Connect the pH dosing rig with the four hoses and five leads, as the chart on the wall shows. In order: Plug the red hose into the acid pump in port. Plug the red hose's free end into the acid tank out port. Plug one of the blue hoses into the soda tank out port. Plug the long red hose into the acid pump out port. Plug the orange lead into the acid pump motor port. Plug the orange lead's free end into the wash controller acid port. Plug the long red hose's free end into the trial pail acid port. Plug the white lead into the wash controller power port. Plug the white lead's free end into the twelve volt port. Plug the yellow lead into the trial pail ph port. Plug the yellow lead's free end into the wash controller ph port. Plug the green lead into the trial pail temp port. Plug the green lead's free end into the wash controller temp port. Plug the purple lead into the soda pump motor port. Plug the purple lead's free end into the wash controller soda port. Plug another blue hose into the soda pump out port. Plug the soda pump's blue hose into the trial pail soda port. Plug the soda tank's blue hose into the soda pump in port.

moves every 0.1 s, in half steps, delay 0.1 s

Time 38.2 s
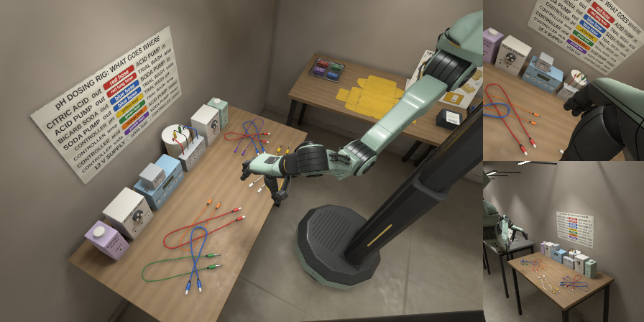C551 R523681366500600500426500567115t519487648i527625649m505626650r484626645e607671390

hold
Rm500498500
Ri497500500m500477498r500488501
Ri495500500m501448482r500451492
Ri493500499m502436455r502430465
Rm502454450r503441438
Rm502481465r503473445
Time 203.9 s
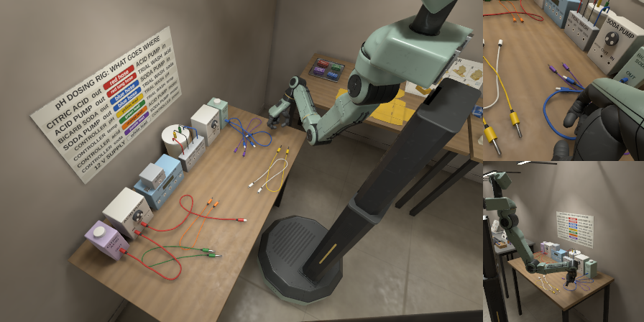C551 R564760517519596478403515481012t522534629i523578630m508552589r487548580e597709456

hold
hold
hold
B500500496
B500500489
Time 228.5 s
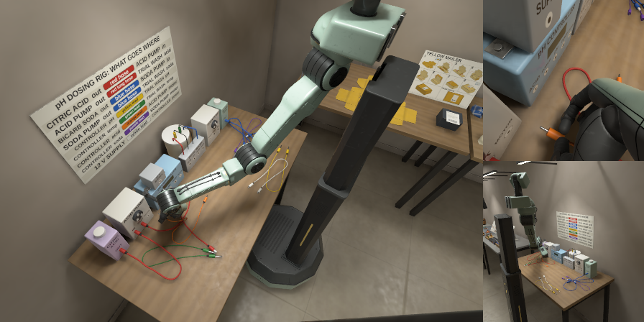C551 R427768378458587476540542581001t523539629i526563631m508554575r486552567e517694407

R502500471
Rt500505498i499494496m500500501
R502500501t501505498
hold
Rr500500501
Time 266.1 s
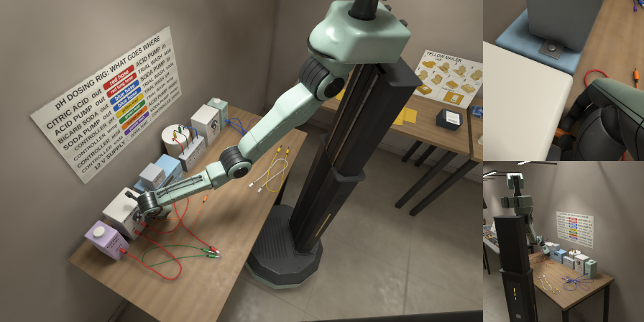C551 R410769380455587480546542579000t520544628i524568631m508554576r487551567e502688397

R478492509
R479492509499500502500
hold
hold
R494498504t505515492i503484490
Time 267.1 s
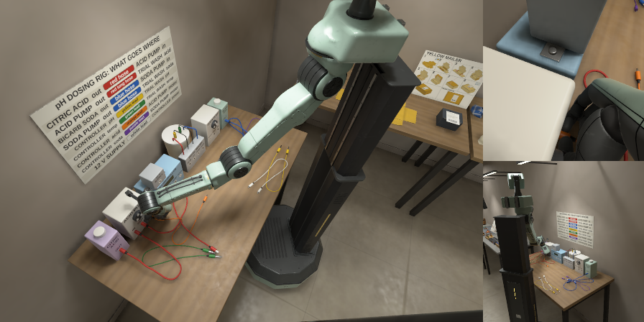C551 R410769381454587480546542578000t518542629i524569632m508554576r487551567e503689398

Rt500498499i500504499
Rt501493500i499508499m500499504r500499503
Rt503490501i499509499m500498508r500498507
Rt503494501i499505500m500498509r500497508
R499500502m500499508r500498507
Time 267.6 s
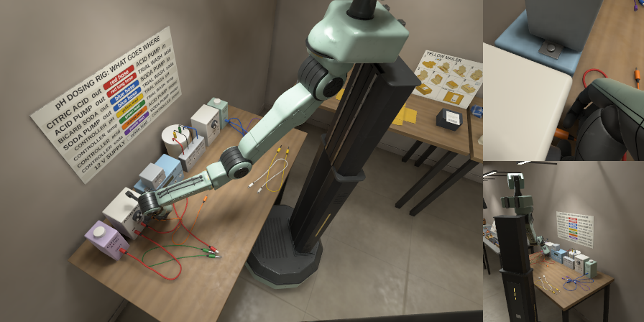C551 R411770380454587480545542579011t520535628i523578630m508553582r487549572e503689398

Rt501501500m500500506r500500505
hold
Rt501500500r500500502
hold
R502498501
R510488502
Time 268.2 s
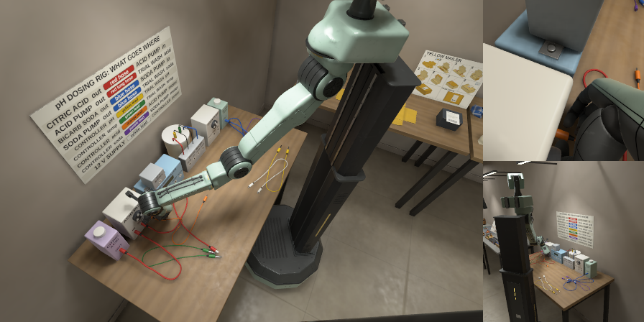C551 R411770380454587480545542579011t522534629i523578631m508552589r487548579e503689398

R523476502m500500501
R539466498
R550460493
R546466491500498500500
R534478494500494500500
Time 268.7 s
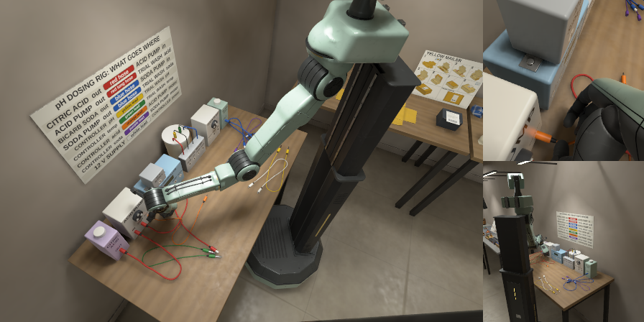C551 R420761380454587480545542579012t522534629i523578631m508552590r487548579e514698400

R524488498501480498500
R517494500501462496500
R516498502501446496500
R520500503501434498500
R520500503501428498500
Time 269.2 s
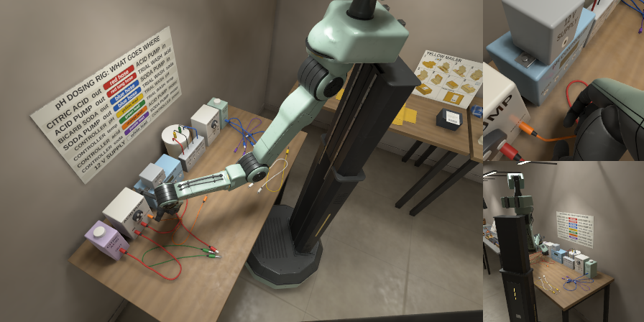C551 R426759379463588469523541588012t522534629i523578631m508552590r487548579e521703404

R518500503501428496500
R517500500503430497500
R515502501503430499500
R515500501503428499500
R517500500504428500500
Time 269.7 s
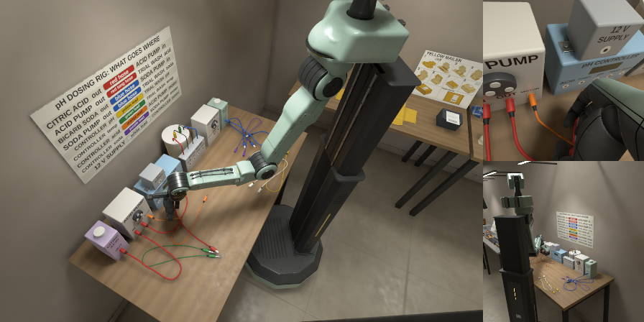C551 R432759379493589455463539584012t522534629i523578631m508552590r487548579e531709411

R517500500504430500500
R515500501504430500500
R513500500504428500500
R515500499504428501500
R515500499504428501500
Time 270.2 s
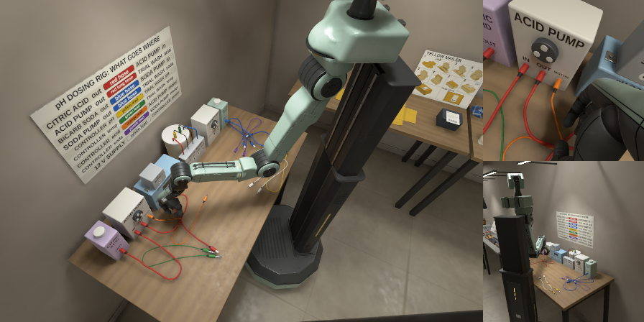C551 R438759379523591465418537543012t522534629i523578631m508552590r487548579e533710415

R516500497504426501500
R516500497504426501500
R518500498503426503500
R518500498503426503500
R518500498503424503500
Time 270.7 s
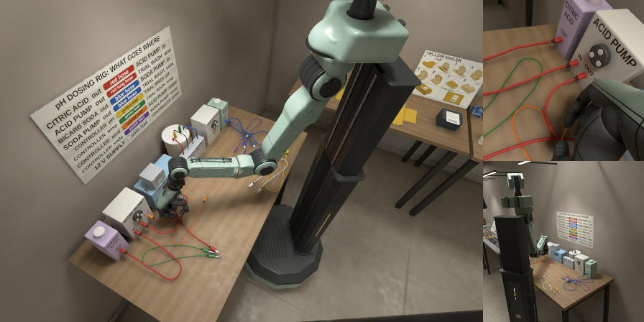C551 R443759380537592491409535480012t522534629i523578631m508552590r487548579e531710416

R518500496501422503500
R518500496500422504500
R518500496500420504500
R519500494500418504500
R521500495499418504500
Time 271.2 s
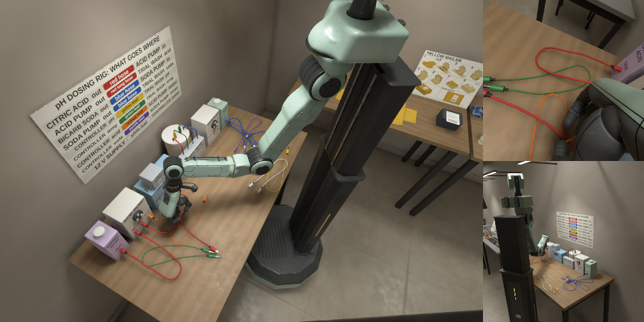C551 R448760380529594519446533423012t522534629i523578631m508552590r487548579e526708415

R523500496499418504500
R520500497498420506500
R518500496497430503500
R516500497497446501500
R507500498500470500500
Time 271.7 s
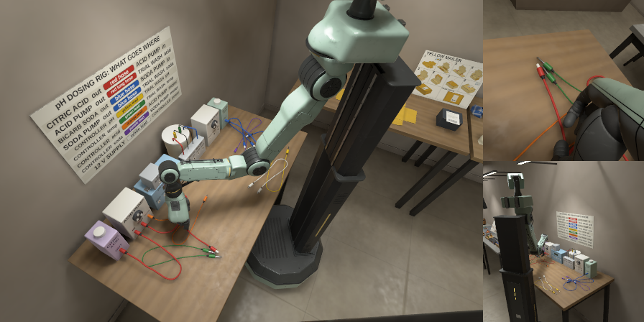C551 R452760380504595531513530406012t522534629i523578631m508552590r487548579e523706413

R502500501500490500500
R500500500
hold
hold
B497500492
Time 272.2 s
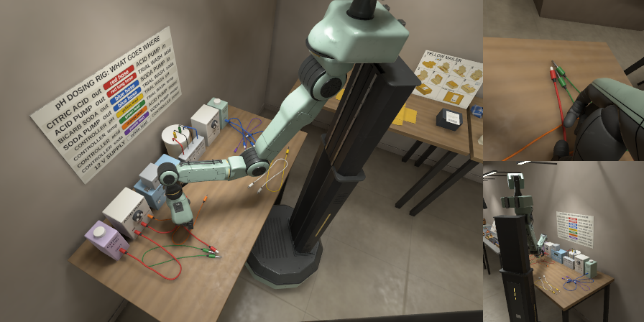C551 R453760379500595531526530408012t522534629i523578631m508552590r487548579e522705412

B492500478
R501498503 B487500464
R502498505 B484501454
B482501448
B481501449
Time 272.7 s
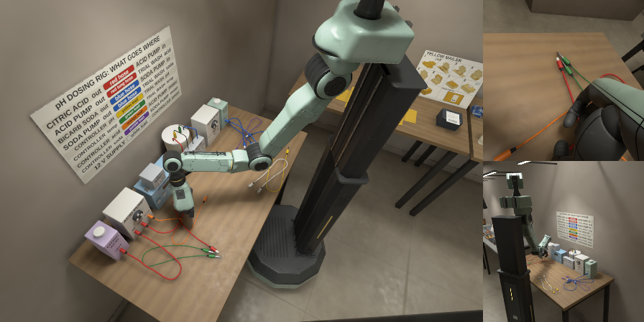C551 R454760396503595531515530406012t522534629i523578631m508552590r487548579e526705419

B483501454
B487501463
B491500476
R498500499 B496500490
R499500497
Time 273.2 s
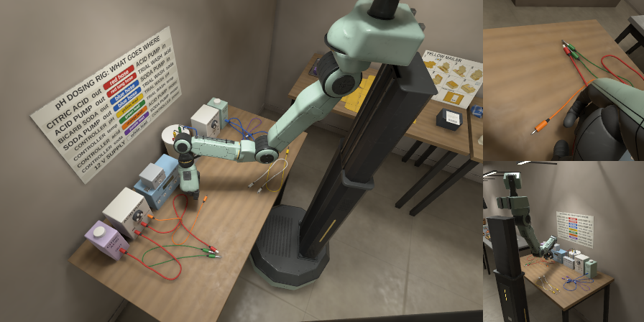C551 R459760415508595530501530405012t522534629i523578631m508552590r487548579e534705429

hold
hold
hold
hold
R500480500
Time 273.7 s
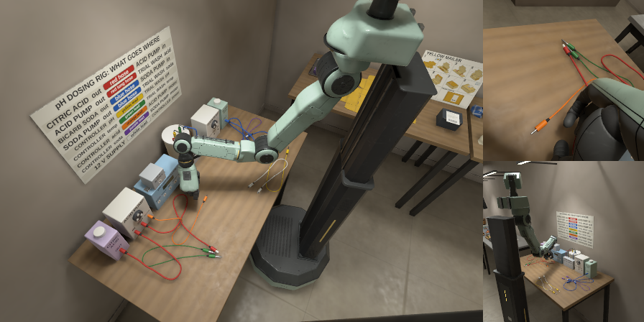C551 R459760415508595530501530405012t522534629i523578631m508552590r487548579e534705429

R501464498500498500500
R500472489501492503500
R501490479501482503500
R499512468499466502500
R493528461500454500500
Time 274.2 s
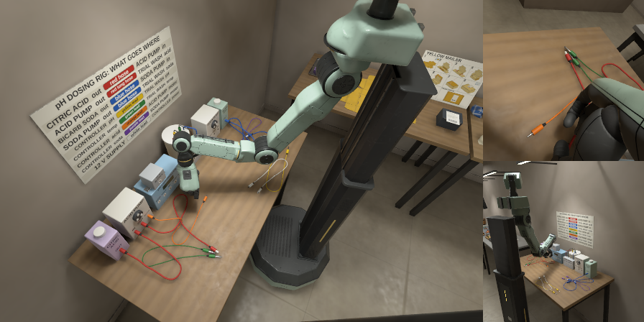C551 R459755412503595531511530405012t522534629i523578631m508552590r487548579e534705428

R490528469501456492500
R487524482500464483500
R486520491501468481500
R495522492499468480500
R511528487494468481500
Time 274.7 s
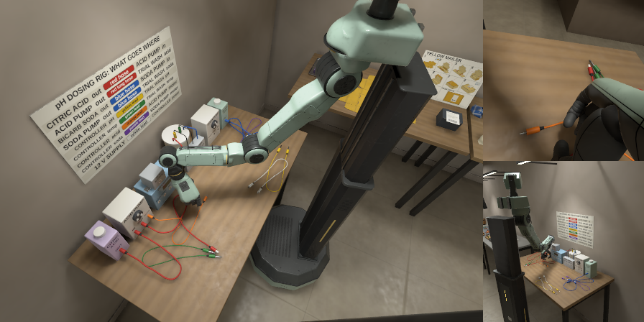C551 R456763405504595532552525418012t522534629i523578631m508552590r487548579e519695421

R522534487491472484500
R518534492493484489500
R510526497497494497500
R504512500498498499500
hold
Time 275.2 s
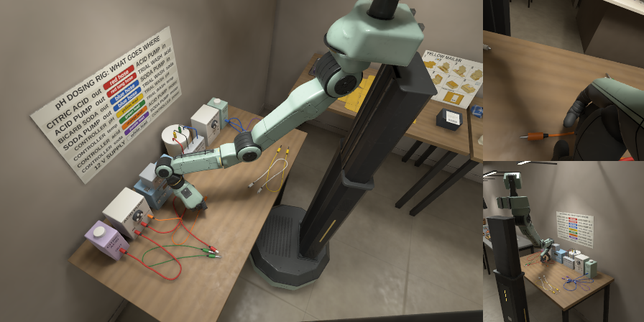C551 R460770403508596528565517426012t522534629i523578631m508552590r487548579e514691420

hold
R500500500
R500500500500496500500
R499498502497484501500
R499500502497470503500
R500508504501462503500
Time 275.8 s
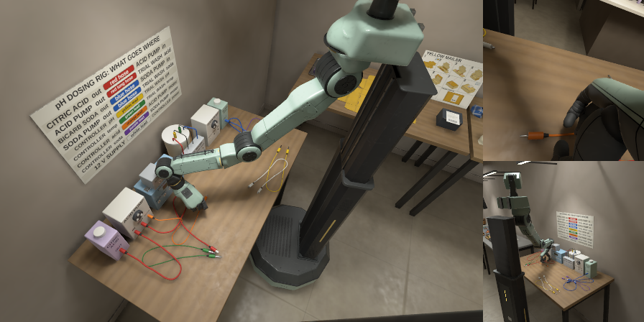C551 R460770403506596527569516429012t522534629i523578631m508552590r487548579e514691419

R510514508503458497500
R525510518498458489500
R536506524493466485500
R530510522494478487500
R517514513496488492500
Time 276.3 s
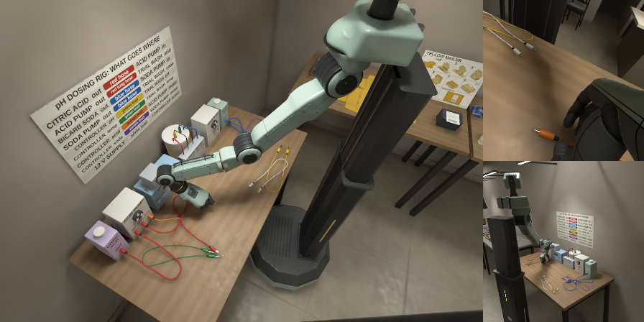C551 R465772407502597526591509459012t522534629i523578631m508552590r487548579e514691417

R507522505
R500530500
R499532497
R500528500
R500516500500500500500
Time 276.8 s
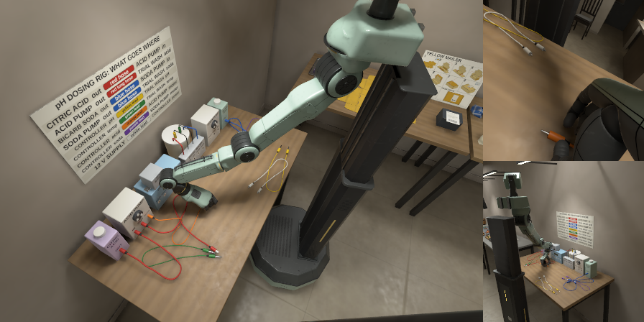C551 R467780408504597524593505464012t522534629i523578631m508552590r487548579e509686416

hold
hold
hold
R500504500t500504500i500496500
Rt500505500
Ri500496501
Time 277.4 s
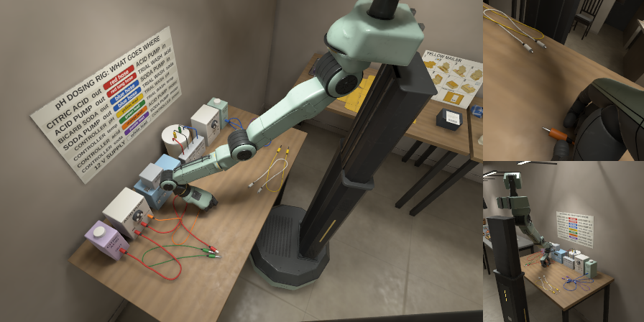C551 R467781408504597524593505464009t522536629i524576630m508552590r487548579e508685416

Ri500496501
Ri500496501
Rt500501500i501495500
Rt500502500i501495500
Rt500503500i500495500
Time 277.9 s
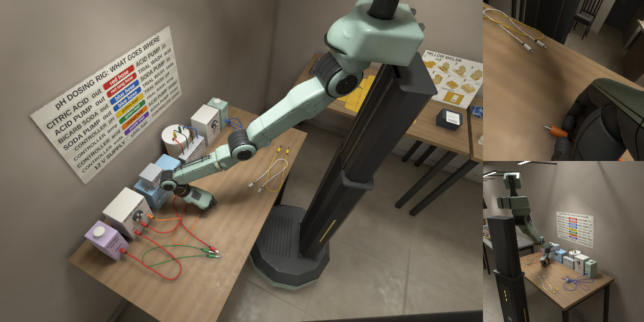C551 R467781408504597524593505464002t522540629i524570630m508552590r487548579e508685416

Rt500501500i500496501
Rt500503498i500497498m500500499r500500499
R499504502t501508496i501493496m500500496r500500497
R499504502t501513493i502490493r500500496
Rt502512494m500500496
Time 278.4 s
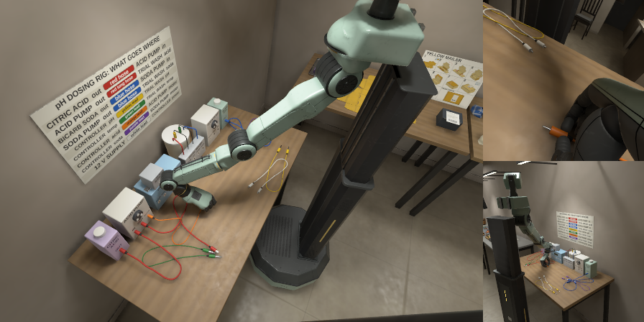C551 R467781408504597524593505464000t522541628i525567630m508552588r487548578e508684416

Rt502512495i502489495m500500496r500500497
Rm500500496r500500497
Rm500500496r500500497
Ri502489494m500500496r500501497
Rm500500496r500501497
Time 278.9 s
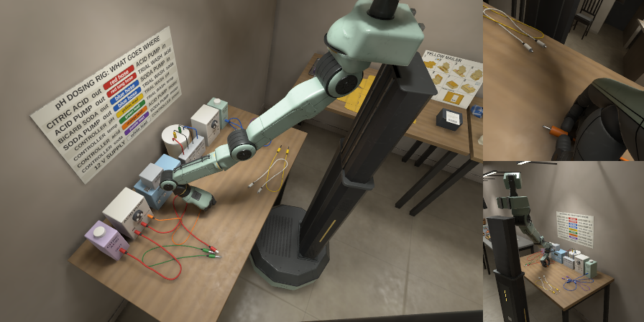C551 R467781408504597524593505464000t522542628i525566630m508552582r487548573e508684416

R500500500
R500486500t501510496i502490495m500501497r500501497
R500468500500502500500t501508497i501492496
R499466497501510503500t501506498i501494497m500501498r500501498
R498474493503522503500t501507497i501493496m500501499r500502499
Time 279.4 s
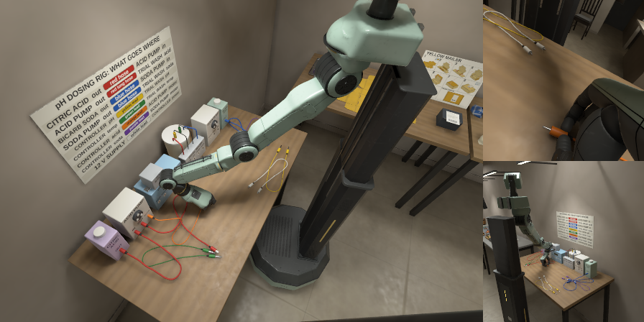C551 R467778408504597524593505463000t522542628i525567630m508553576r487550568e511688416

R494478487504542506500t501508497
R489480483505560508500t501507497
R490484481507570509500t501506498i501494497
R491484479510576508500t501507497i501493496
R491486479511578506500t502508497
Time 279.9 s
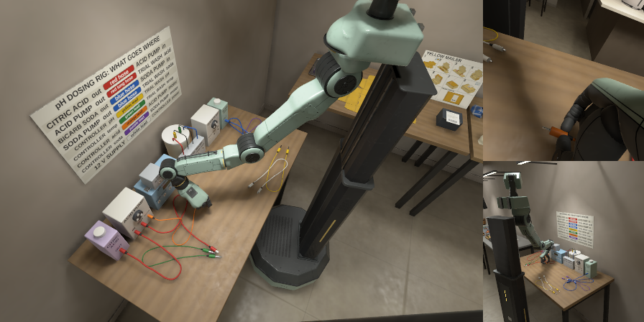C551 R465771404510596527562515423000t522542628i525567630m508554575r487552567e520696422

R490486481511578504500
R489488483510578502500t502509496i502491495
R488488487509580499500
R486488491507582498500
R488488491505582498500
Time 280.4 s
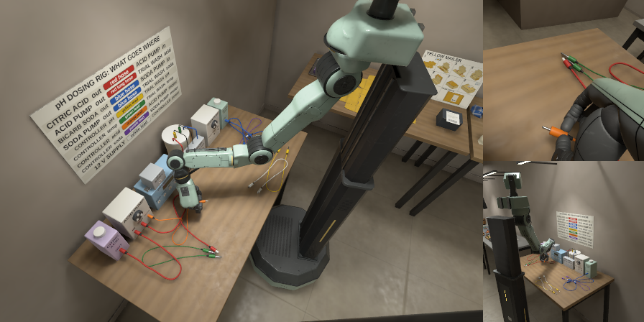C551 R463768399526593524499525403000t522542628i525567630m508554575r487552567e528702424

R492490493502582494500
R491490497502582494500
R490490498500580496500
R490492498499578497500
R492492499499576497500
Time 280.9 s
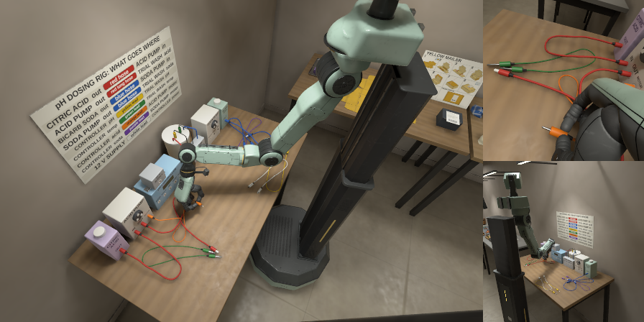C551 R460764397540591496427529438000t522542628i525567630m508554575r487552567e543709427

R493492497497576497500
R491494497496574499500
R491496497498570499500
R493496497499568497500
R491496497499568497500
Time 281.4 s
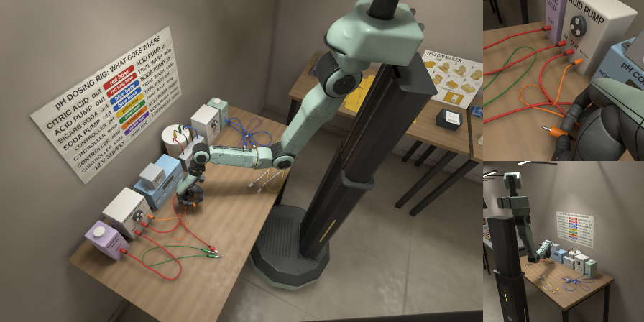C551 R457763395531590470405530493000t522542628i525567630m508554575r487552567e553713427

R489496496498566499500
R489498494499564497500
R489500494499564497500
R488500493499564497500
R486500493500564496500
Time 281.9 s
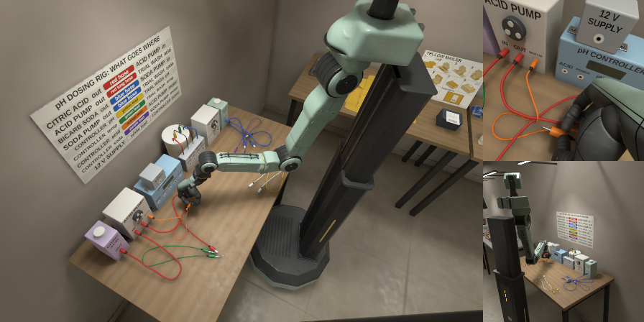C551 R453762393508589456420532550000t522542628i525567630m508554575r487552567e559714425

R486500493500564496500
R484504492498566495500
R482504491498568493500
R480504490496568492500
R479506488496570494500
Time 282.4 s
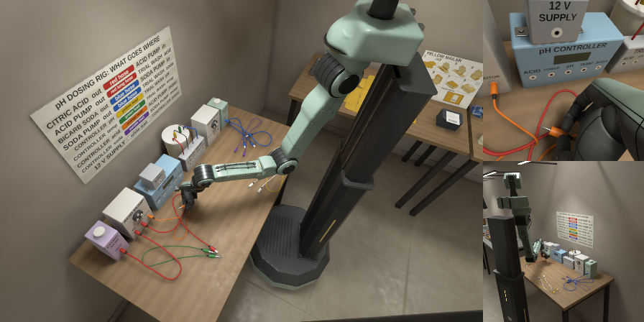C551 R447762391482589458472536589000t522542628i525567630m508554575r487552567e549711417

R478506490496574494500
R476506489493574495500
R476508491493572495500
R479510492495558496500
R482510496496540499500
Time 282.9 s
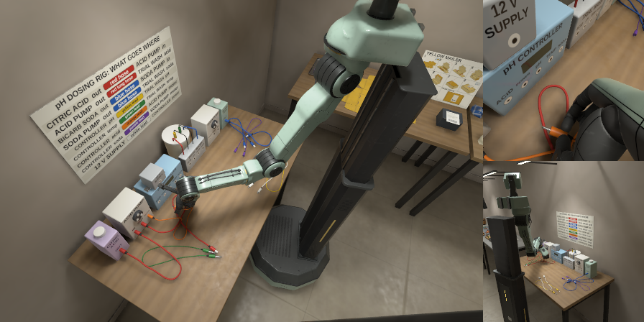C551 R441764389462588472531541586000t522542628i525567630m508554575r487552567e536704410

R486518503498522499500
R485524507t501507498i501492496
R489518507498500499500t501504499i500495497
Rt501506498
Rt501505498i501496498
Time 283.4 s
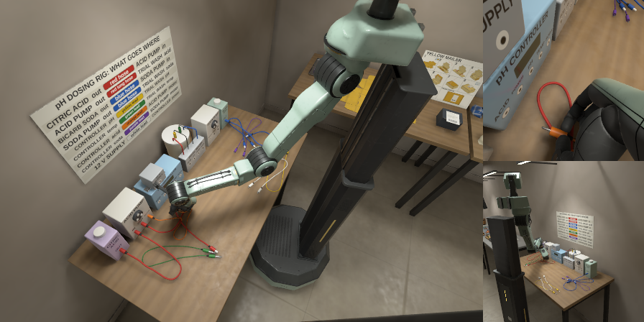C551 R436769389458588478548542577000t522542629i525567630m508554575r487552567e528699408

Rm500500501
R500500500
R485500507499500497500r500500501
R468502518497500497500
R460502521496500494500
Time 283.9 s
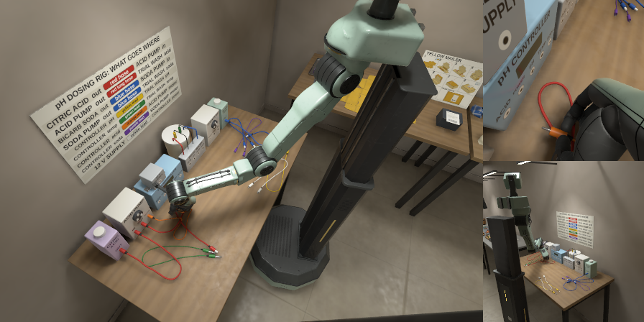C551 R435769390459588477548542577000t522542629i525567631m508554576r487552568e527698408

R460502521498500495500
R466500517499498497500i501495498
R476500512t501506497i501494497
R488498508i501495498r500500499
R497498503t500505498i500496498
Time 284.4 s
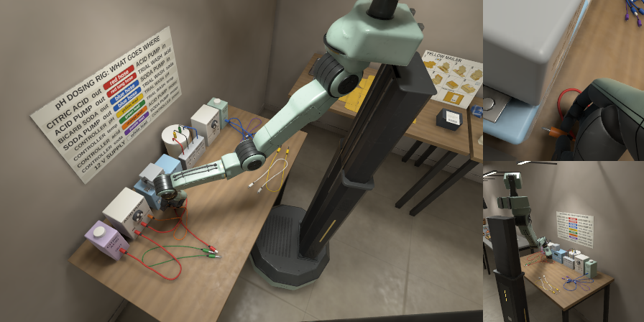C551 R426770395462589475549542576000t522542629i525567631m508554576r487552568e516691409

hold
Rr500500501
Rt501504498
R498500499
R493500502
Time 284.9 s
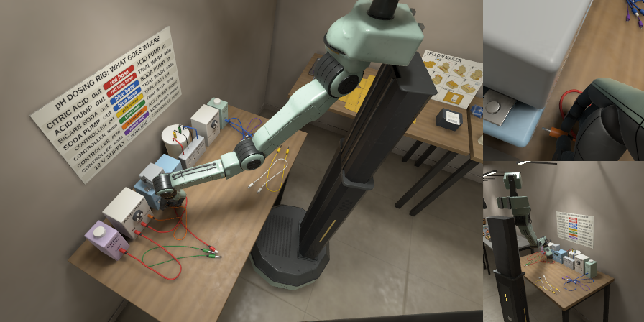C551 R425770395462589475549542577000t522542629i525567631m508554576r487552568e516690409

R489500507
R486500508
R490500505
hold
Rt501505498i501495497
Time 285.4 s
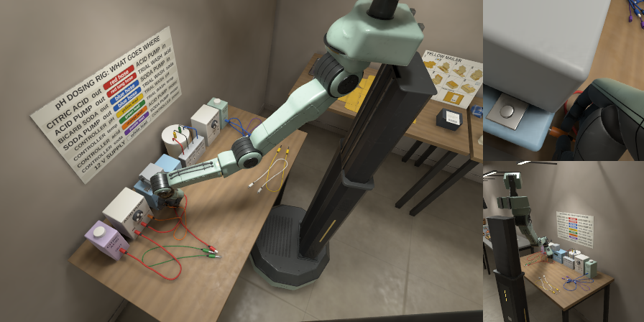C551 R423770396462589475549542577000t522542628i525567631m508554576r487552568e513688409

Rt501506498i501494497r500500499
R499500502i501493497
Rt502510496i502490495
Rt502513494i503487493
R495500502t502515492i503485491
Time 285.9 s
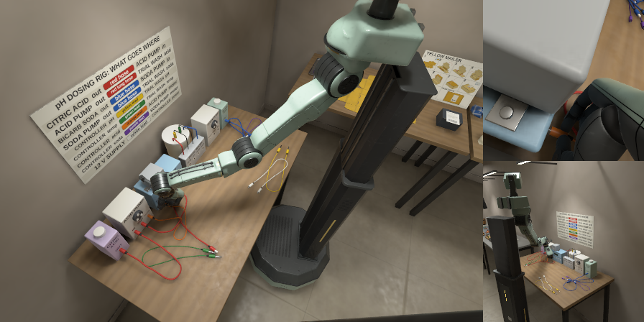C551 R423770396462589475549542577000t522543629i525567631m508554576r487552568e513688409

R490500505t502517491i502483489
R485498505t503519489i501482487
R483498506t505521488i503480486
R483498506m500500499
R483496506
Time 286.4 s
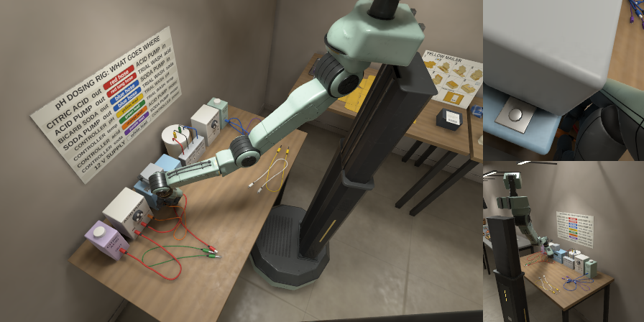C551 R421770397462589475549542577000t521544628i525567631m508554576r487552568e510685409

R479494509
R477494511499502502500
R472494511
R472494511
R477492511
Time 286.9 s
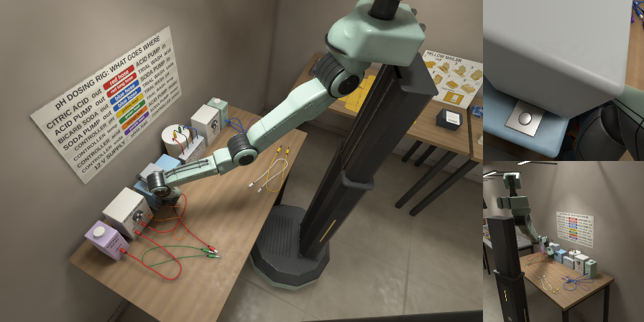C551 R419770398462589475549542576000t519544628i525567631m508554575r487552568e508683409

hold
hold
R494496504t504511494i503488493
R507500498t500501500i500498500
R507500498t499500500i499500500
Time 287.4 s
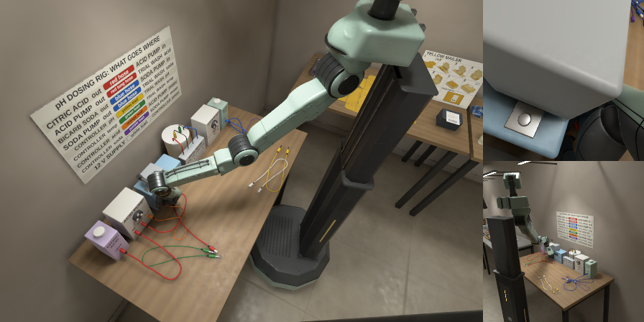C551 R420770398461589476549543576000t519544628i526567631m508554575r487552568e510685409

R504500500t499499500i499501500
Rt500500499i500501499
R503502497t500500499i500502500
Rt500496499i499505500
Rt502492500i498511499m500499506r500498505
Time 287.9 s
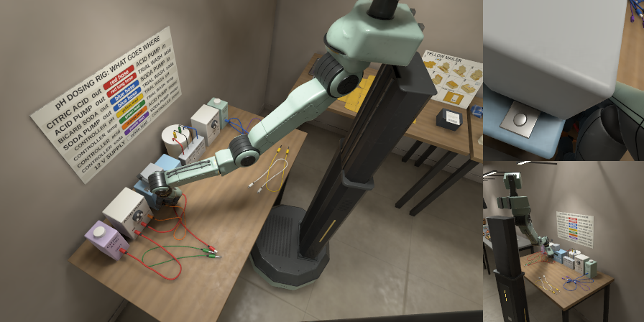C551 R420770398461589475549543576002t518541628i524570631m508554575r487552568e511686409

R499500502t503490501m500498509r500499506
Rt503496501i499505500m500498509r500499506
Rt502500500m500500507r500499506
Rt501502500i500499500m500501505r500498505
Rr500498504
